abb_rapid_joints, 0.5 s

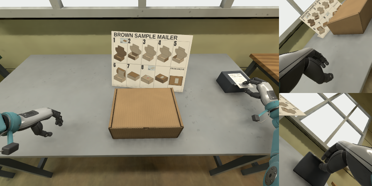R joints 27 28 34 57 109 -46 -97, 601 -553 898, 84 5 -53, 53 4 85, 12, tips 15 33 125, 21 61 126, 4 61 125. L joints 57 96 -76 135 50 -36 38, 370 340 891, 0 0 -100, -94 34 0, 31, tips 15 -24 124, 21 -69 126, 4 -70 125. Torso joints 289. Base. Head 0 48. Camera 154 0 1343, 67 0 -74, 0 -100 0
T_ROB_R: MoveAbsJ [27.3,27.5,33.7,56.6,108.7,-45.9,-97.1], vmax, fine, tool0;
T_ROB_R: g_MoveTo 12.2;
T_ROB_R: Set_thumb [15.4,33.3,124.7];
T_ROB_R: Set_index [21.2,60.6,125.5];
T_ROB_R: Set_middle [4.2,60.5,125.2];
T_ROB_L: MoveAbsJ [57.2,96.3,-76.2,135.2,49.9,-35.9,37.9], vmax, fine, tool0;
T_ROB_L: g_MoveTo 30.8;
T_ROB_L: Set_thumb [15.1,-23.9,124.1];
T_ROB_L: Set_index [21.1,-69.5,125.6];
T_ROB_L: Set_middle [4.0,-70.0,125.1];
Set_torso [289.3];
Set_base [0.0,0.0,0.0];
Set_head [0.1,48.1];

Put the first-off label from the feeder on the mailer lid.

T_ROB_R: MoveAbsJ [27.5,27.5,33.7,56.3,108.7,-46.0,-97.2], vmax, fine, tool0;
T_ROB_R: g_MoveTo 0.0;
T_ROB_R: Set_thumb [15.5,43.0,124.9];
T_ROB_R: Set_index [21.2,55.5,125.8];
T_ROB_R: Set_middle [4.1,55.5,125.5];
T_ROB_L: MoveAbsJ [57.2,96.2,-76.1,135.2,49.9,-35.9,37.9], vmax, fine, tool0;
T_ROB_L: g_MoveTo 30.7;
T_ROB_L: Set_thumb [15.2,-24.1,124.0];
T_ROB_L: Set_index [21.1,-69.7,125.6];
T_ROB_L: Set_middle [4.0,-69.1,124.9];
Set_base [0.1,0.0,0.0];
